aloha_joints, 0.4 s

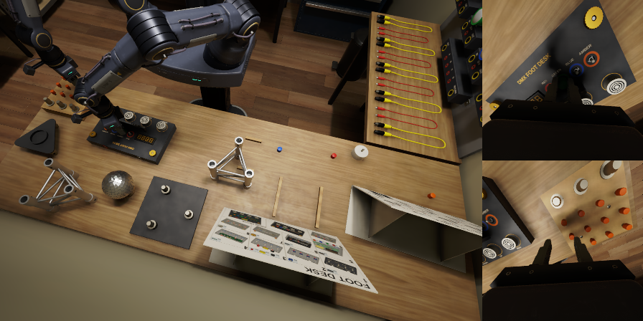R joints 30 24 -8 121 -29 26 12, 312 -399 112, -1 0 -100, -40 -92 0, 44. L joints -32 81 18 68 -43 55 21, 431 -185 56, 0 0 -100, -75 -67 0, 18. Torso joints 578. Base. Camera 781 373 858, -39 -7 -92, -25 97 3
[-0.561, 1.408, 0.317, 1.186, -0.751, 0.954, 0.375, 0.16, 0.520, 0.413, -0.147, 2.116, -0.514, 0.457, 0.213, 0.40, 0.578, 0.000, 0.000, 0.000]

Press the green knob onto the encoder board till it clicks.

[-0.560, 1.424, 0.311, 1.180, -0.754, 0.943, 0.375, 0.00, 0.521, 0.415, -0.146, 2.113, -0.512, 0.460, 0.212, 0.40, 0.578, 0.000, 0.000, 0.000]
